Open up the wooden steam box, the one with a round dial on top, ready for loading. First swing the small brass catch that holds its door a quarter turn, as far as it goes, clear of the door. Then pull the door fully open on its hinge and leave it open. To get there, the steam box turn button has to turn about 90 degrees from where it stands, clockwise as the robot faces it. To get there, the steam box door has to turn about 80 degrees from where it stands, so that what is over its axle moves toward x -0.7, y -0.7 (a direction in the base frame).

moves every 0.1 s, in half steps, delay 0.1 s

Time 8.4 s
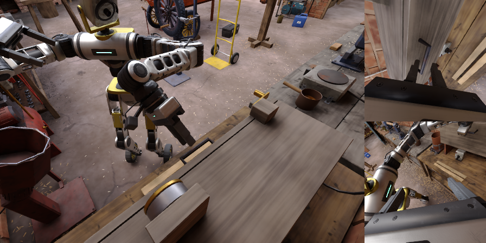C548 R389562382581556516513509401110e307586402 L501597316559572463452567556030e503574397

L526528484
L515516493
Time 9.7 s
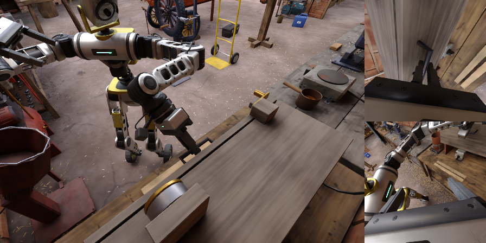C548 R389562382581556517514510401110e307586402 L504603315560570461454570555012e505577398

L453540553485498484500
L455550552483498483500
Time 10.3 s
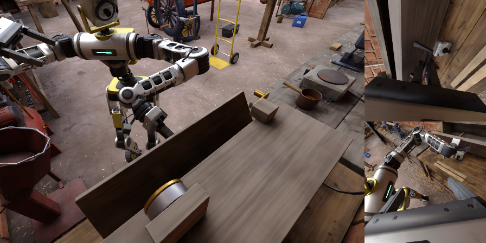C548 R389562382581556517514510401110e307586402 L490617331573546449469588536012e509582400

L479576525480498482500e455506464
L485578520480498482500e458532464
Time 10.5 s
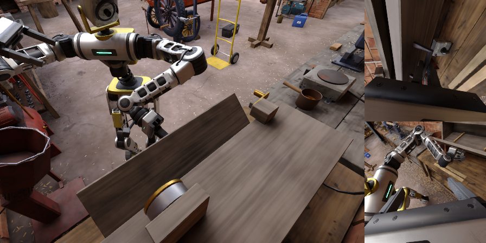C548 R389562382581556517514510401110e307586402 L487625335576537446476593529012e505580397

L490578513480498482500e457550466
L497578505480498482500e449548466
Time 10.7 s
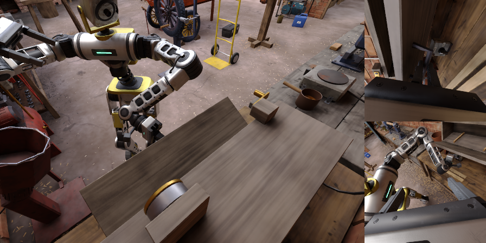C548 R389562382581556517514510401110e307586402 L485634337579527444482596521012e500584393

Re503502497 L501572502482498484500e448548470
L503558497484498487500
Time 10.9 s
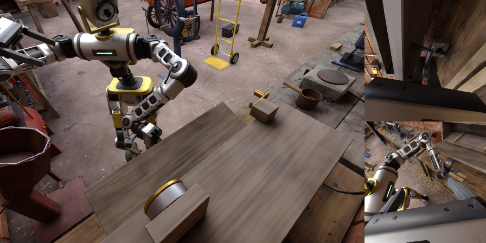C548 R389562382581556516513509401110e308587402 L484643337580517443489599513012e494590389

L505544496490498490500
L503522497
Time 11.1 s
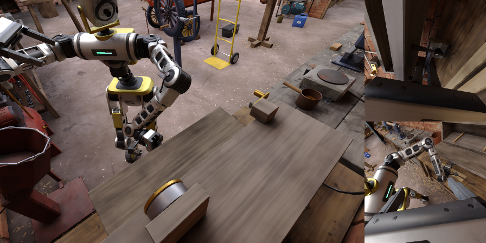C548 R389562382581556517513510401110e308587402 L485650337582508443495600506012e489595386

hold
hold
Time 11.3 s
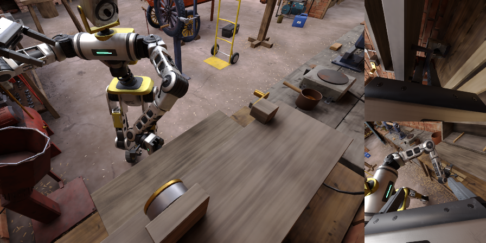C548 R389562382581556517513510401110e308587402 L485652337582505443497600504012e487598386

hold
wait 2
L501498502
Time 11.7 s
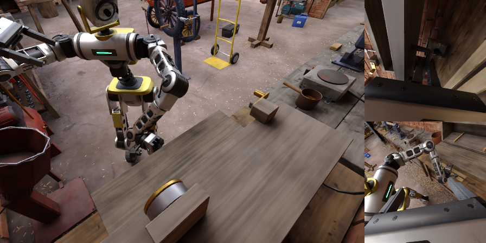C548 R389562382581556517514510401110e308587402 L485652337582505443496600504012e487598386

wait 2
L500498503500500500516
L497498505
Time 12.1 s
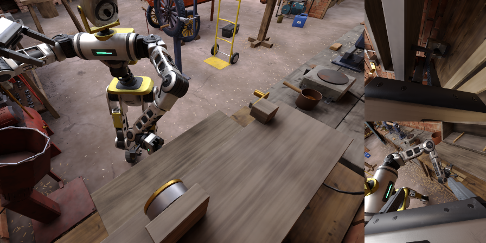C548 R389562382581556517513510401110e308587402 L485652337582505443496600504012e488598386

L479500515501500502500e476480489
L463504525503500503500e447470479
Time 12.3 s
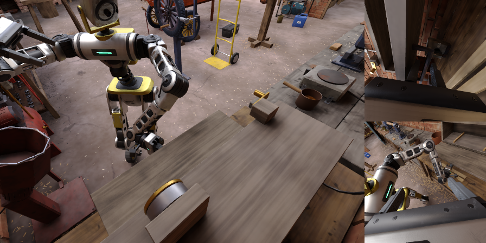C548 R389562382581556517514509401110e308587402 L485652337582505443497600504028e488598386

L448510534505500509500e442472480
L442520542507500515516e449486485
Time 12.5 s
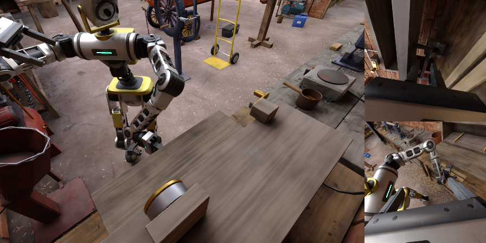C548 R389562382581556517514510401110e308587402 L481652340582506443495600505028e482595384

L445528540508500516500e468506492
L454532532508500516512e482516497
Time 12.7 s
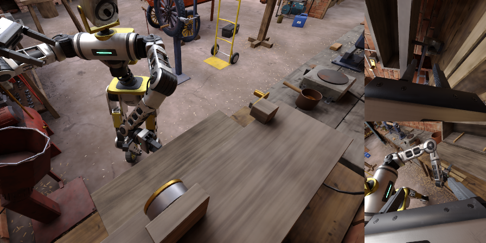C548 R389562382581556517514510401110e308587402 L475655344581512443490599507044e476593382

L466532525507500515500
L475524517504500512500
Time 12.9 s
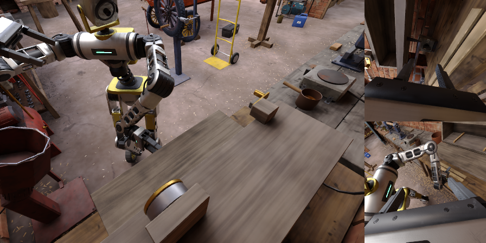C548 R389562382581556517514510401110e308586402 L469658348580519443484598510056e474594382

L486512509503500507500
hold
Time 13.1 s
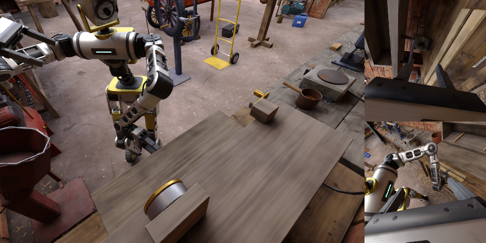C548 R389562382581556517514509401110e308587402 L466661350579524443479597512056e473596382

hold
hold
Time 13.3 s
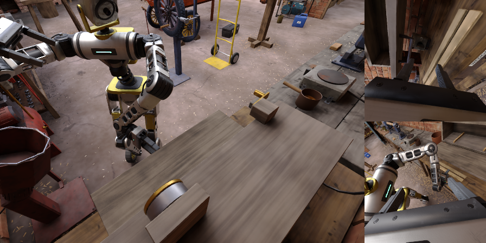C548 R389562382581556517513510401110e308587402 L466661351579525444478597513056e473596382

hold
hold
L502502499
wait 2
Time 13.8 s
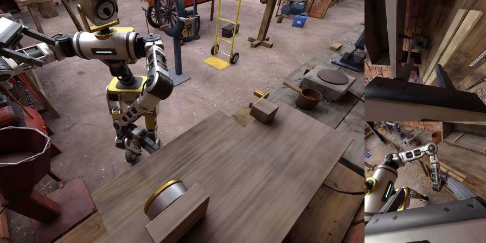C548 R389562382581556517514510401110e308587402 L466661350579525444478597513056e474596382

hold
hold
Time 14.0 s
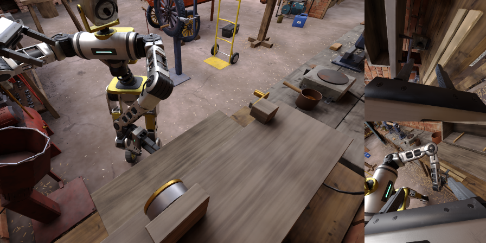C548 R389562382581556517514510401110e308586402 L466661350579525444478597513056e474596382

hold
hold
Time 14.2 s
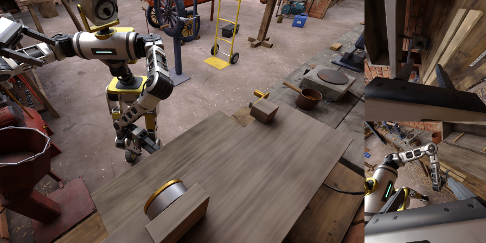C548 R389562382581556517514510401110e308586402 L466661350579525444478597513056e474596382

hold
hold
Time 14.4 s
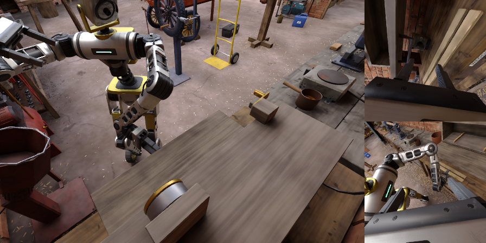C548 R389562382581556517514510401110e308586402 L466661350579525444478597513056e474596382

hold
hold
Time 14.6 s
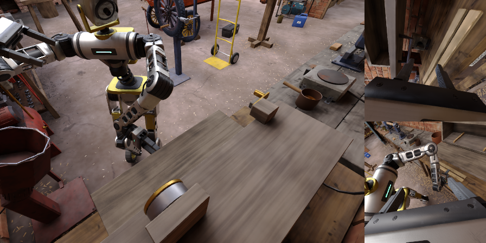C548 R389562382581556517514510401110e308586402 L466661350579525444478597513056e474596382

done
